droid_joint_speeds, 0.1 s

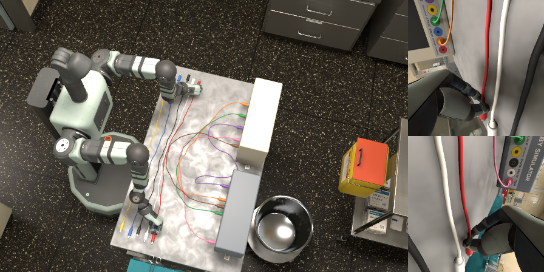R joints 109 -7 -9 117 39 42 8, 459 -391 11, 3 -70 -71, 100 3 1, 0, tips 13 33 105, 14 49 106, 6 37 61, -8 34 55. L joints 110 -1 -1 118 47 44 5, 454 377 12, 4 71 -70, -100 6 1, 0, tips 13 -31 105, 14 -48 107, 5 -37 62, -8 -34 56. Torso joints 750. Base. Camera 720 -692 2026, -7 37 -92, 97 25 2

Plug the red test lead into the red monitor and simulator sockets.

[0.00, 0.00, 0.00, 0.00, 0.00, 0.01, 0.00, 1.00, 0.000, 0.000, 0.000, 0.000, 0.000, 0.000, 0.000, 0.000, 0.000, 0.000, 0.000, -0.012, 0.00, 0.00, 0.00, 0.01, 0.01, 0.00, 0.01, 1.00, 0.004, -0.015, 0.002, 0.005, 0.016, 0.002, 0.000, 0.000, -0.010, 0.000, 0.000, -0.013, 0.000, 0.000, 0.000, 0.00]
